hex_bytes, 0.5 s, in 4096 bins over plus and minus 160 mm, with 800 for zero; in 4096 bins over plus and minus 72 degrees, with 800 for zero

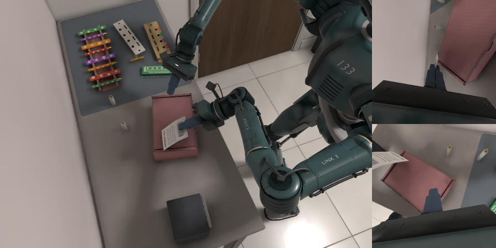R -76 890 647, -36 82 -44, -77 1 64, 0. L -31 855 480, -83 55 -10, 55 83 7, 0. Base. Camera 1023, -2 87 50, 100 3 0

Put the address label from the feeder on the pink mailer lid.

8177FB816800800800FCFB4892F91E7DF82681EFFF800800800
